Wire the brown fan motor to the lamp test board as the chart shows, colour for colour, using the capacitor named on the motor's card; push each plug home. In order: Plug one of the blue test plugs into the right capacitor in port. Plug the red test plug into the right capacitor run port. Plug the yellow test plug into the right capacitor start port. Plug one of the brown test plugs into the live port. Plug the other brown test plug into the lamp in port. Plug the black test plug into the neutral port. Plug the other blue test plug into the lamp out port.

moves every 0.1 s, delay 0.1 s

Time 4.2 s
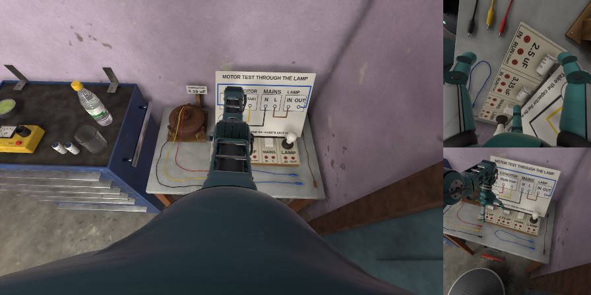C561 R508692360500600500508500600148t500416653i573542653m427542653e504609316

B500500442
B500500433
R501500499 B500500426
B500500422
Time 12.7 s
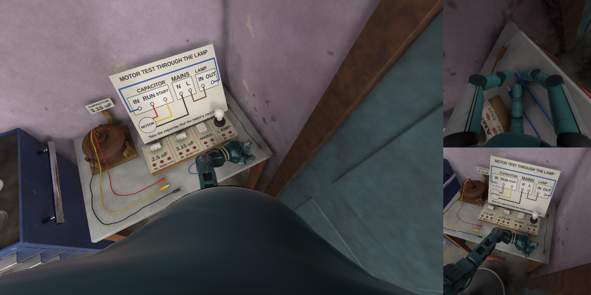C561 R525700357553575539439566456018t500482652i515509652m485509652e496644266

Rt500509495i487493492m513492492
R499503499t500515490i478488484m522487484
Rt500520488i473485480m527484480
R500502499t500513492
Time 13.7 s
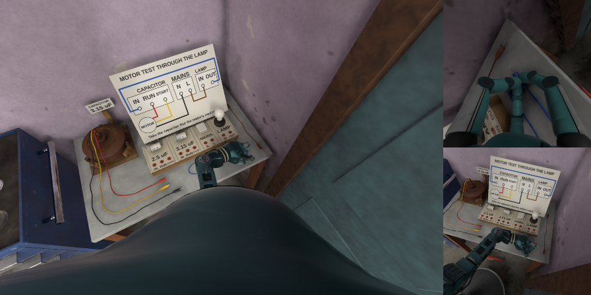C561 R524701356553575539439566456000t500500644i510506650m490506651e496644266

R496480499502502503500
R491474498504505509500
R482474497507509517500i475486481
R473478496510513524500i475486481
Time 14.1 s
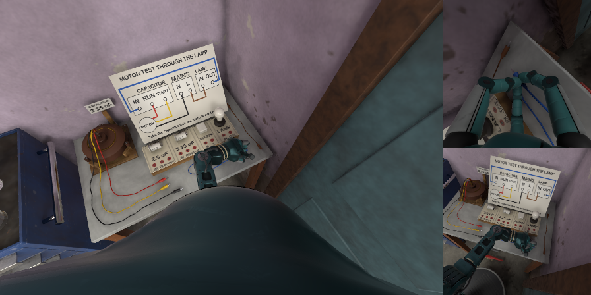C561 R523694356550577539434563459000t500500644i510506650m490506651e496645263

R466482495512517529500
R463486495512518532500
R461488495511519533500
R460489495510519534500
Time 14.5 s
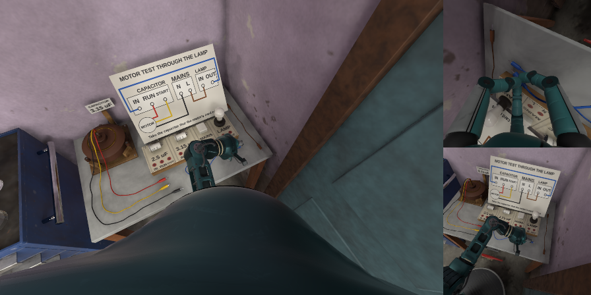C561 R509686354527586544408537484000t500500644i510506650m490506651e495645262

R459488494510520534500
R459488494509520534500
R458488494507520534500
R458487494506520535500
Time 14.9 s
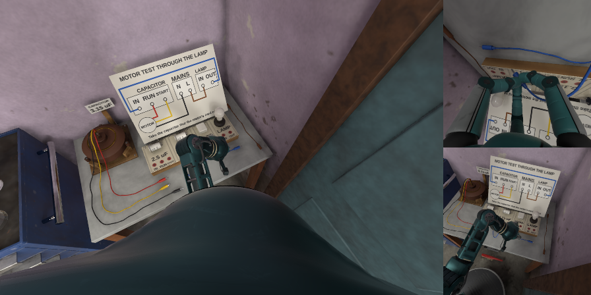C561 R492681351499585553401491513000t500500644i510506650m490506651e495645262

R458486493504521535500
R457486492503521535500
R457486492501521534500
R458490493499520534500
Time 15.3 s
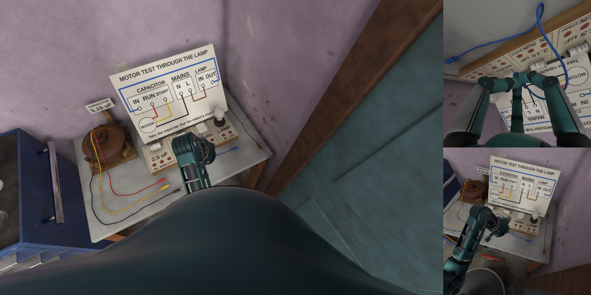C561 R473675349476574562425445537000t500500644i510506650m490506651e494645261

R463503498498518530500
R470518502498514523500
R482528505
R494530505
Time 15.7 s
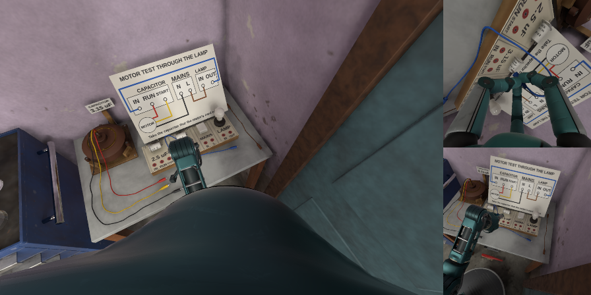C561 R457675348465563569464423552000t500500644i510506650m490506651e495646259

R500524503
R501516500
R501507499
hold
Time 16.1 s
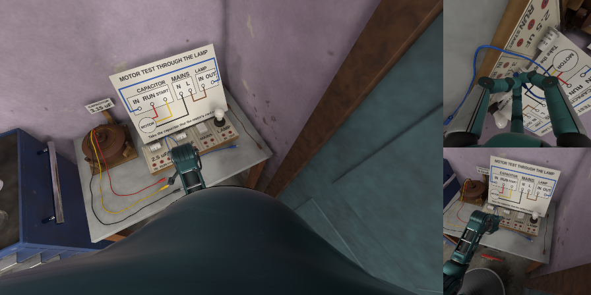C561 R456685349464562569467422553000t500500644i510506650m490506650e495646258

hold
hold
R500500501
hold
hold
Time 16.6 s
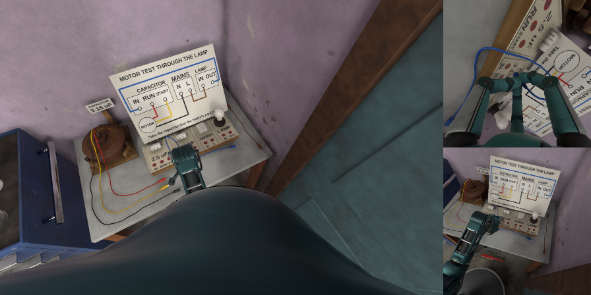C561 R456686349464562569467422553000t500500644i510506650m490506650e495646258

hold
R499501501498498496500
R499502502496496493500
R499503503497497494500
R499504501
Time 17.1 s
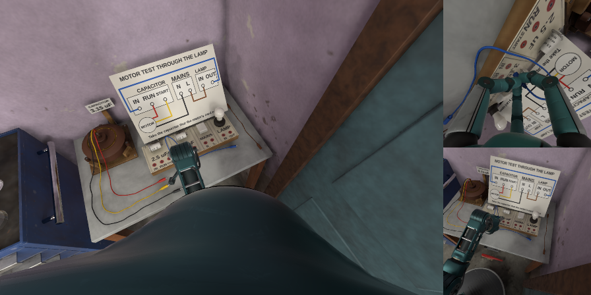C561 R456686349465566567462425554000t500500644i510506650m490506650e494645260

R500504500
R500503499
R501504500
R500505500
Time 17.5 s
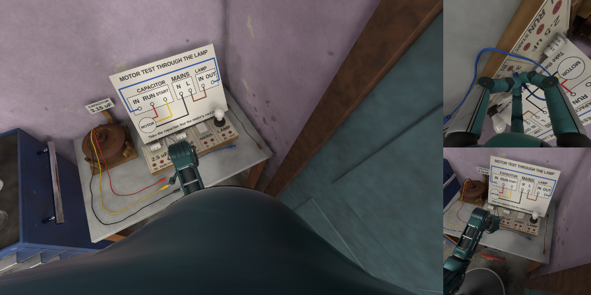C561 R456688350466567566460426554000t500500644i510506650m490506650e493645261

R500505500
R500504500i475486481
hold
R500503500i475486481
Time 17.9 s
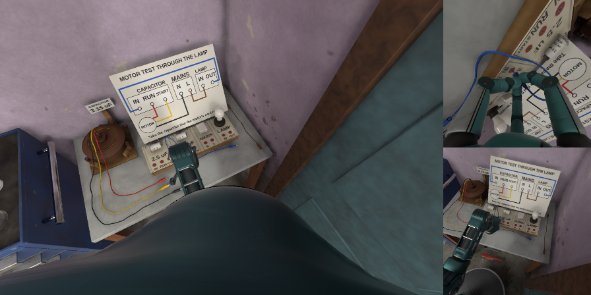C561 R455689350466567566460426554000t500500644i510506650m490506650e493645261

hold
Rt500505497
hold
R500505500
R500509500
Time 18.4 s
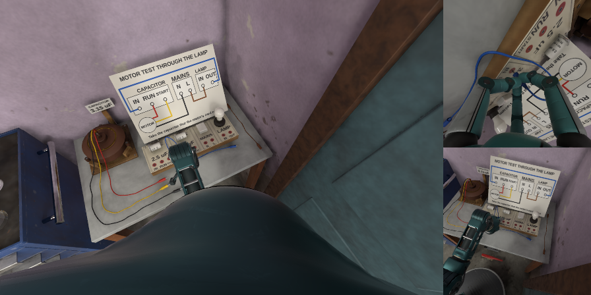C561 R455689350466567566460426554000t500500644i510506650m490506650e493645261

R500511500
R500511500
R500512500m525486481
R500513500m525486481
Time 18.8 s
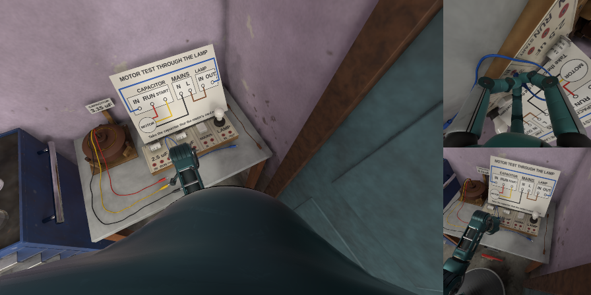C561 R455691350466566567460426554000t500500644i510506650m490506650e493645261

R501513500
R501513500
hold
hold
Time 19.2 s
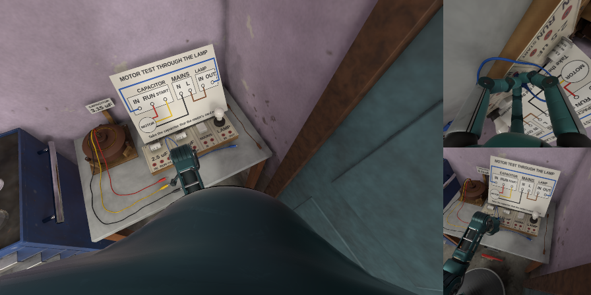C561 R455693350466566567460425553000t500500644i510506650m490506650e494645261

R500507501
R500505501t500499500i482489488m518489488
R500504501t500490505i494497497m505497497
R500503501t500484508i504502502m496502502
Rt500484508i506503503m494503503
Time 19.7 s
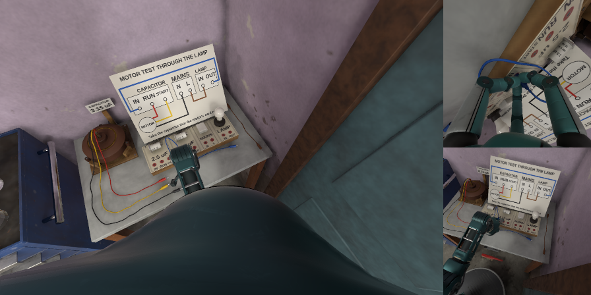C561 R456692350466567566460426554002t500495646i510506650m490506650e494645261

R499502502i506503503m494504503
R499501502t500488505i505503502m495503502
R500500501t500486506i502501500m498501500
R503496495t500486506i500500499m501500500
